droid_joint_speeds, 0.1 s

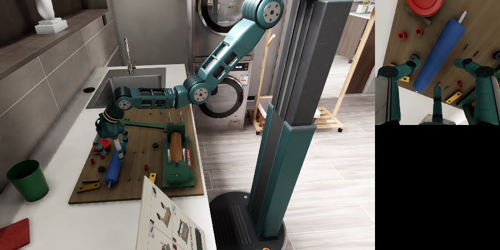R joints -12 37 63 -10 -61 -164, 636 103 87, 0 0 -100, -100 3 0, 80, tips 0 -48 153, 41 24 153, -42 24 153. Torso joints 835. Base. Camera 409 816 672, -7 -83 -56, -100 10 -2

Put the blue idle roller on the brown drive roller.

[0.00, 0.01, -0.17, -0.02, 0.16, 0.04, 0.46, 0.000, 0.000, 0.000, 0.000, 0.000, 0.000, 0.000, 0.000, 0.000, -0.001, 0.000, 0.000, 0.00]
